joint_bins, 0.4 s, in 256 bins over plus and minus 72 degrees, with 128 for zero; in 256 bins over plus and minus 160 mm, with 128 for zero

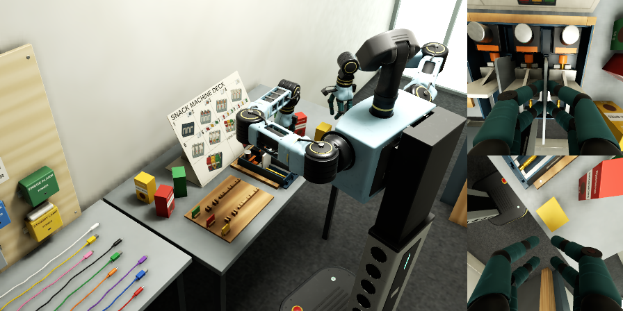R joints 125 75 -123 131 97 -85 76, 362 -271 965, 0 0 -100, 92 -39 0, 16, tips 18 -16 131, 19 16 131, -19 16 131, -19 -16 131. L joints 85 6 -93 81 -95 86 -1, 450 -50 898, 1 1 -100, 22 -97 -1, 0, tips 19 7 131, 19 -7 131, -19 -8 130, -19 6 131. Torso joints 681. Base. Camera -464 1039 1948, 58 -52 -63, -67 -75 1

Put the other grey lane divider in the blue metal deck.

128 128 128 128 128 128 128 37 128 128 128 128 128 128 128 128 128 128 128 128 125 127 126 126 126 125 128 0 128 128 128 128 128 127 128 128 128 128 129 129 128 128 128 128
